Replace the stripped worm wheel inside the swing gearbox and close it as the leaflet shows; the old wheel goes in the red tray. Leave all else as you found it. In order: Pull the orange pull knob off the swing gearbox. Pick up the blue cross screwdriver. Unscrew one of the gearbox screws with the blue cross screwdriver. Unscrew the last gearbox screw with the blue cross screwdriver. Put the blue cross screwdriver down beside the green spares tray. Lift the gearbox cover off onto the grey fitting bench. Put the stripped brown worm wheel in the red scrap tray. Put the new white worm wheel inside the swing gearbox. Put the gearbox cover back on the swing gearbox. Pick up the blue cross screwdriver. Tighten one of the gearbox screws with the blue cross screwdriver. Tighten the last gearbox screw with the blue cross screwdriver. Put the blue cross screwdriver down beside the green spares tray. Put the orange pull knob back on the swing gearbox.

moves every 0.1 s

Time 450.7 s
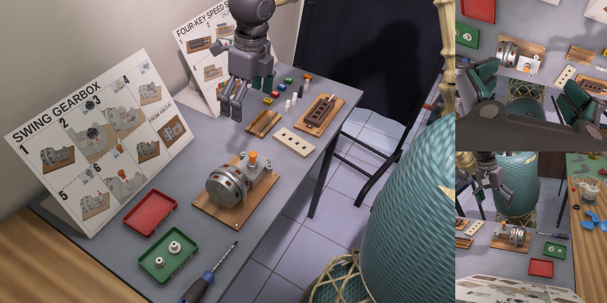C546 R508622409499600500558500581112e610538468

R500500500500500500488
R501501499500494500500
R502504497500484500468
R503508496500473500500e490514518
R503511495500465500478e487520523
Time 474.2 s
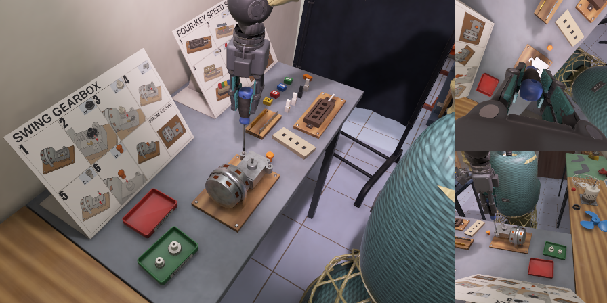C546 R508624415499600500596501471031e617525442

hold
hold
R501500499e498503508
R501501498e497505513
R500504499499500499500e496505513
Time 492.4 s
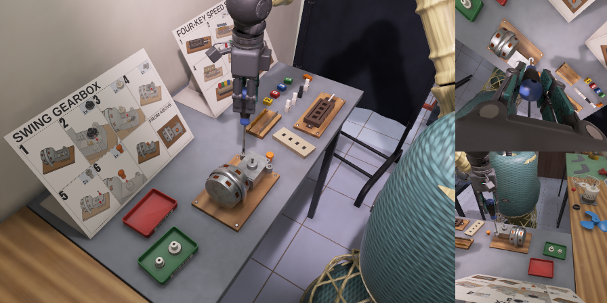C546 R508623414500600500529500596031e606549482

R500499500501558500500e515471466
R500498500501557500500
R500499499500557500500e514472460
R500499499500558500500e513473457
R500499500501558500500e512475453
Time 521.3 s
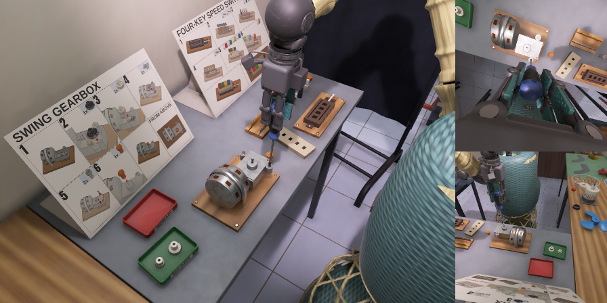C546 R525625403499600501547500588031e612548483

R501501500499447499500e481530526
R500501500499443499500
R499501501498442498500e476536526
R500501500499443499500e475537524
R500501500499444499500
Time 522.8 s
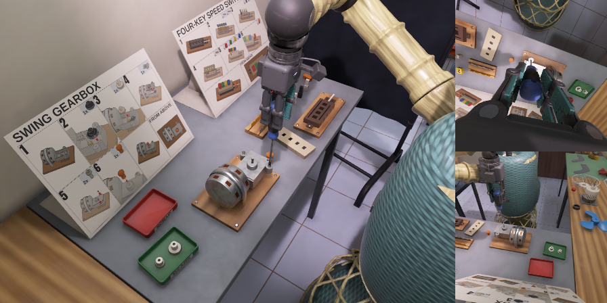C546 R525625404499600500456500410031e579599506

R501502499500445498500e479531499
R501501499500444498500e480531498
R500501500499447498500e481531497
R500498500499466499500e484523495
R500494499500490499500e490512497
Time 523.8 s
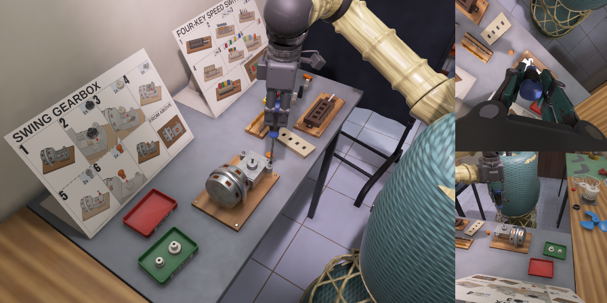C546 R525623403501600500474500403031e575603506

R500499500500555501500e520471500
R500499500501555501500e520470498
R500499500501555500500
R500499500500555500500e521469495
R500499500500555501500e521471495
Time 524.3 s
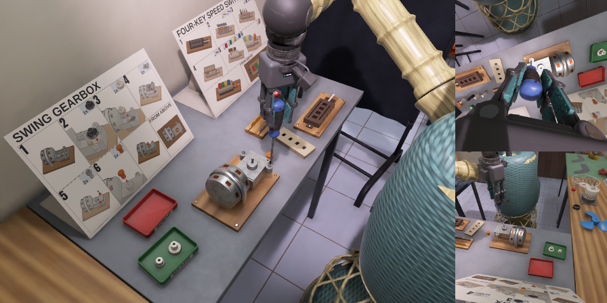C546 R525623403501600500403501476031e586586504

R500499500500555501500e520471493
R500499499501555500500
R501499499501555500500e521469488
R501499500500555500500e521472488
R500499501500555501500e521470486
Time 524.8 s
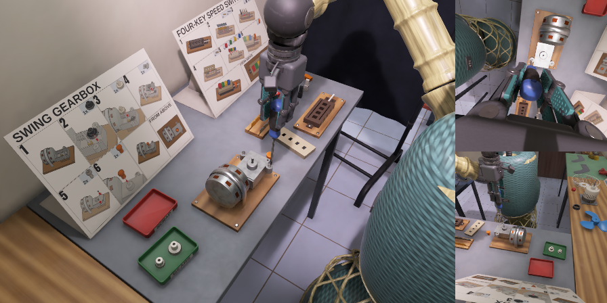C546 R525623403500600500431500573031e598570499

R500498500501556500500e521468483
R501499499501558500500e521468480
R500499499501558500500
R500499500500558501500e523467474
R500499499501558501500e522469473
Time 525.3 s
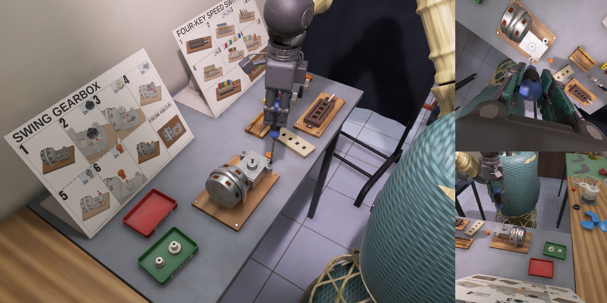C546 R525623403500600500534500594031e610552487

R500499500501557500500
R500499500500557500500e522469465
R500498499500558500500e521470463
R500499500501558500500e521470458
R500499500501550500500e518475460
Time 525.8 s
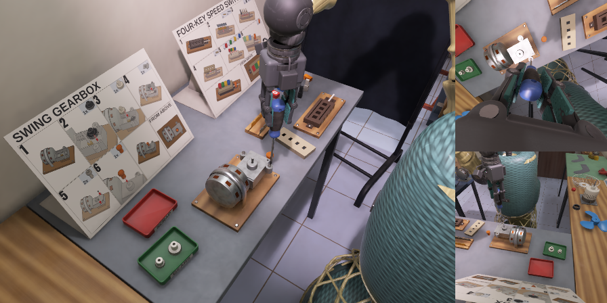C546 R525623403501600499599499511031e621535467

R500499499501528501500
hold
R500500501500501500500
hold
Re498502504
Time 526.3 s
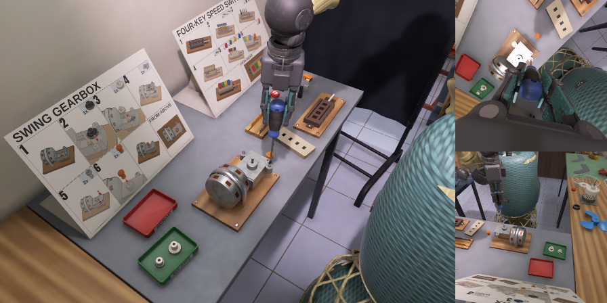C546 R525623403500600500599500486031e624531460

R500501500e496505508
R499502501e495506509
R499504501e496504506
R500505500500492500500e494505508
R500504499500470500500e488515524
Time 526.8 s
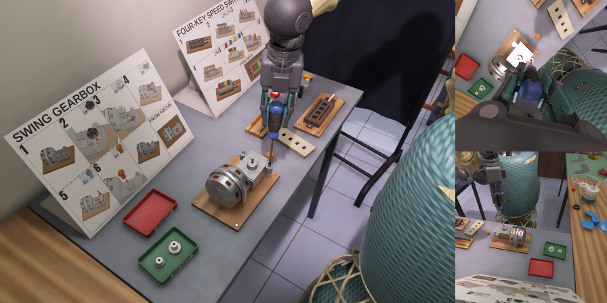C546 R525625403500600500600500491031e622533464

R500502500499451499500e481526538
R500503501499443499500e478533543
R500502500499442499500
R500502499499442499500e477534535
R500502499499442499500e476536534
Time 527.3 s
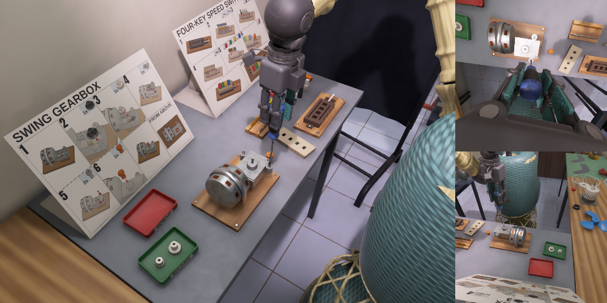C546 R525625403499600501559500581031e611549484

R500502500499442499500e477536531
R501502500499442499500
R501502500499442499500e477535524
R500502500499442499500
R500502501499443498500e477535518
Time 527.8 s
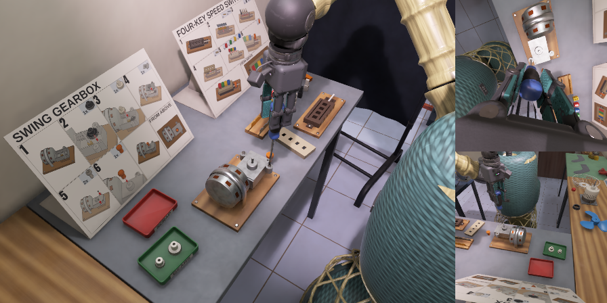C546 R525625403499600500454499589031e599567497

R500502500499444499500e477535516
R500502500499445499500e478533513
R500502499499445499500e479533511
R500502499499445499500e479533509
R500502499499445499500e479533508
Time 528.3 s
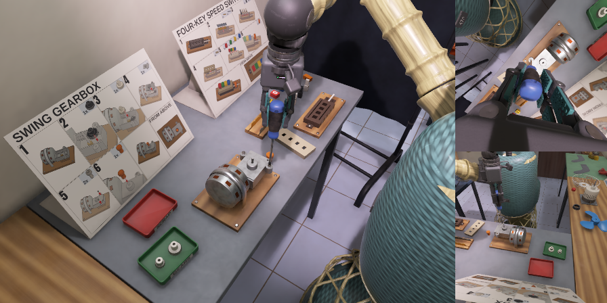C546 R525625404499600500400499502031e588584504

R500502499499445499500e479532506
R501502499499445499500e479533505
R501502499499445499500e479533503
R500502500499445499500e480533502
R500502500499445498500e479532499
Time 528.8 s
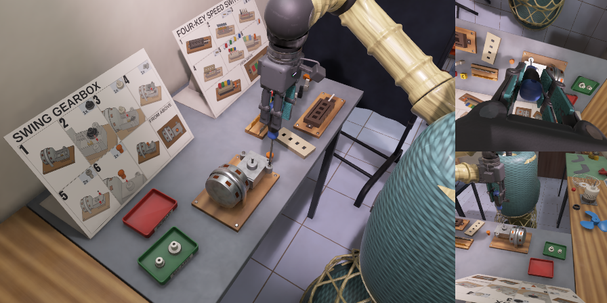C546 R525624404499600500449500414031e577602506

R500502499500445499500e479532498
R501502499500444499500e479533497
R501501500500444499500
R500499500500458498500
R500496500500481499500
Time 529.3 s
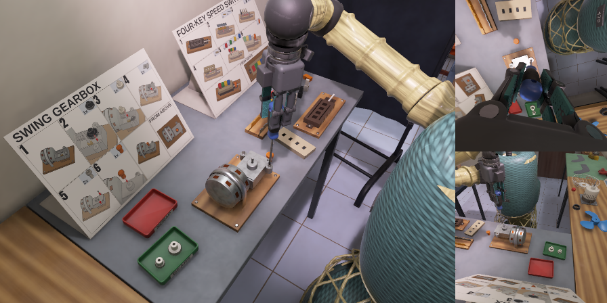C546 R525624404499600500543500410031e568616505

R501494499500508499500
R501496499501534499500
R500498499501550500500e521467504
R500499500500555501500e522468503
R500499500500555501500e521470502
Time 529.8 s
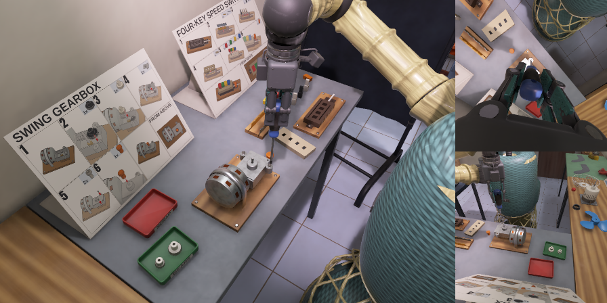C546 R525623403501600500482500402031e575603506

R500499500500555501500e520471500
R500499500500555500500
R500499500501555500500e521468496
R500499500501555500500e520470495
R500499500501555501500e520470494
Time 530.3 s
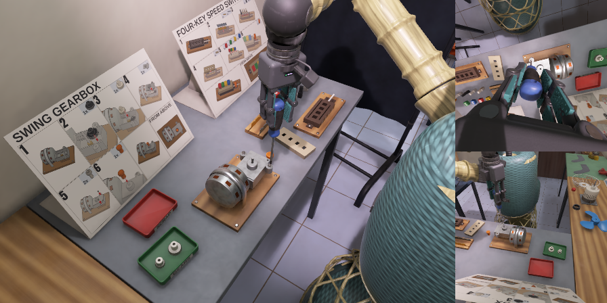C546 R525623403501600500405501468031e586586504

R500499500500555501500
R500499499500555501500e521470491
R500499499501555500500
R500499500501555500500e520470487
R500498500500555500500
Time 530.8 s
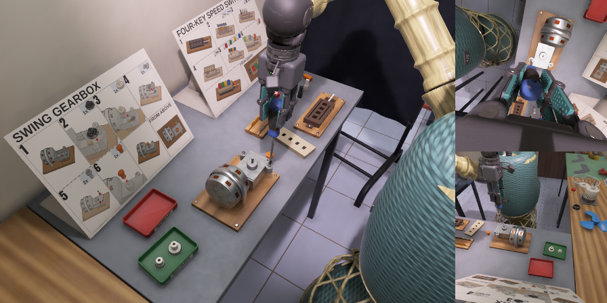C546 R525623403500600500426500567031e598569498

R500499500500556500500e521470483
R500499500501557500500e521469481
R500499500501557500500e522468478
R501499500501558501500e523467474
R501499499501558501500
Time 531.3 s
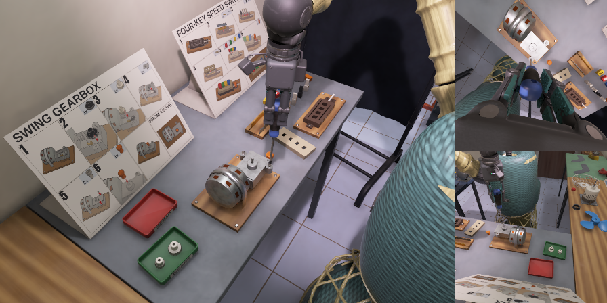C546 R525623403500600500525500597031e610552487

R500499499501558500500e522468468
R500499500501558500500
R499499501501557500500e521470463
R500498499501557501500e520472460
R500499499501556500500
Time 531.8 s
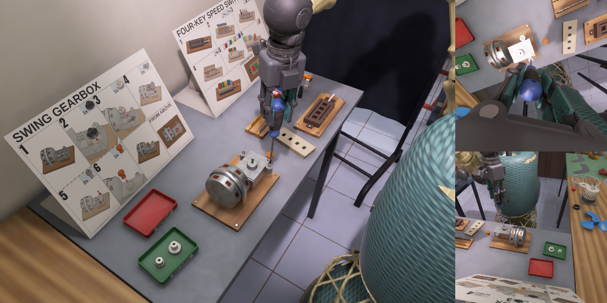C546 R525623403500600500598500520031e621534466

R500499500500538500500e514482469
R500499500500514501500
hold
R500500500500500500500
hold
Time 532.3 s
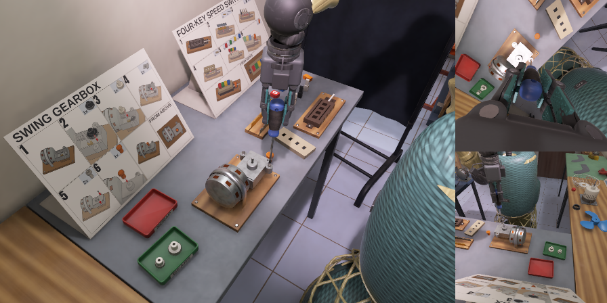C546 R525623403500600500599500486031e625530458

R500500499e498502504
R500501499e495505509
R500503499e494506511
R500505499500498500500e493507512
R500504500500480500500e488515524
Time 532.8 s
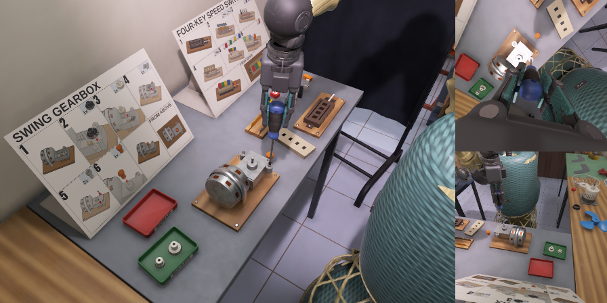C546 R525624403500600500599500487031e623532462

R500502500500457499500e482525538
R500502501499445499500
R500502500499443499500e478533540
R500501499499447499500e482526530
R500501500499453499500
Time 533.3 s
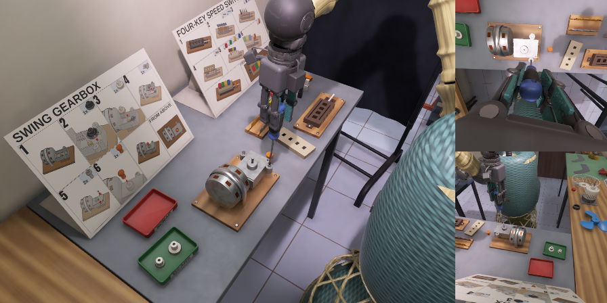C546 R525625403500600501568500573031e613546481

R501501500499455499500e485523523
R501501500499450499500
R500501500499445499500e478533527
R500501500499443499500
R500501500499443499500e477535522
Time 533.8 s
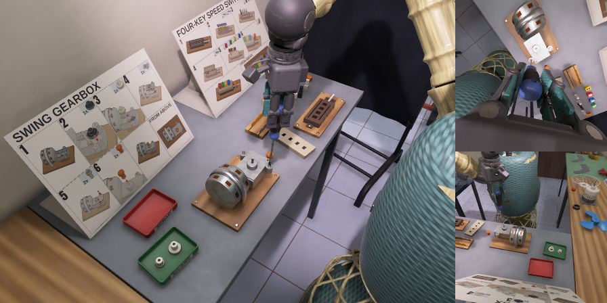C546 R525624403499600501476499597031e603561494

R500501500499443499500
R500501500499444499500e478534517
R500502499499445499500e477535515
R500501499499445499500e478533512
R500501499499445499500e479533511
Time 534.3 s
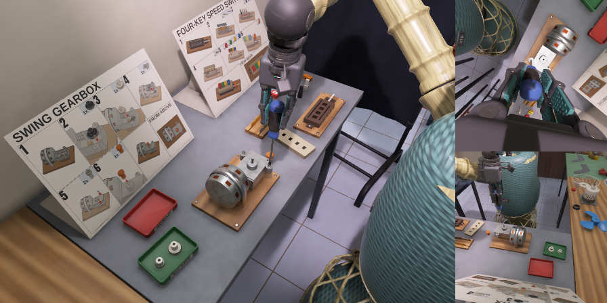C546 R525624403499600501403499525031e591579502

R500502500499445499500
R500501500499445498500e479533508
R500501499499445499500
R500501499499445498500e479532504
R501501499499445499500e478534502
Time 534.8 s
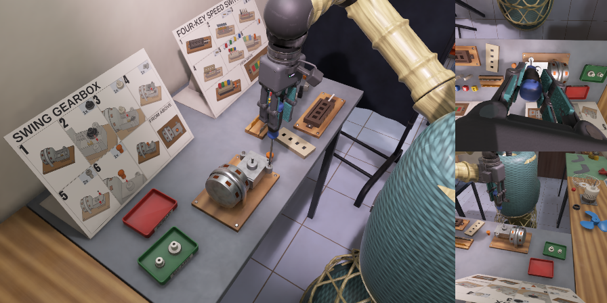C546 R525624403499600501431500428031e581595506

R500501499499445499500e479533501
R500501499499445499500e479531498
R500501499499445499500e479532497
R501501499499445499500e480532497
R501499499499455499500
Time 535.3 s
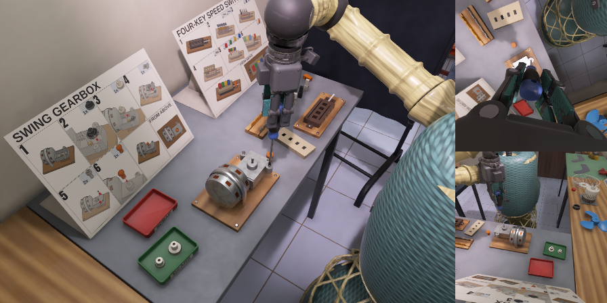C546 R525624403499600500528501404031e569613505

R500496499500477499500e497502498
R500494499500505499500e507485500
R501495500500533499500e515474502
R500498500500549500500e520469503
R500499500500554501500e521469502
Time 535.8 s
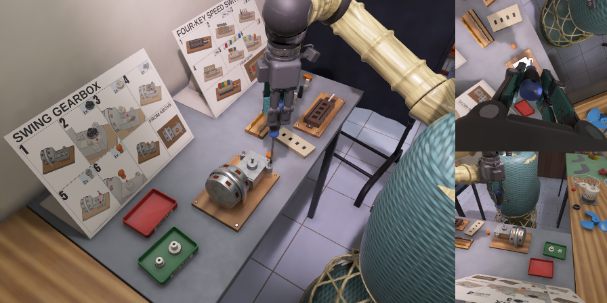C546 R525623403501600500505500400031e574605505

R500499500501555501500e520470500
R500499500501555500500
R500499500500555500500e521469498
R501499500500555501500e520472497
R500500500501556501500
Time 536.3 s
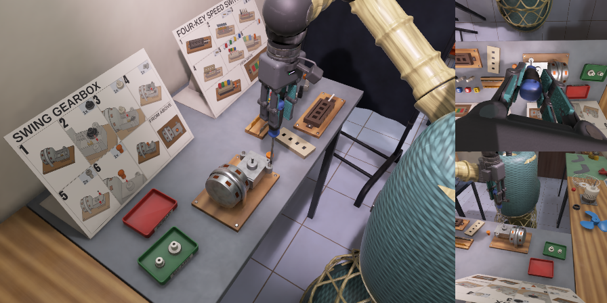C546 R525623403500600500416500447031e585588505

R500499500501555500500e521469492
R500498499500555500500e519472492
R500499500500555501500e520471490
R500499500501555501500
R501499499501556500500e521469485
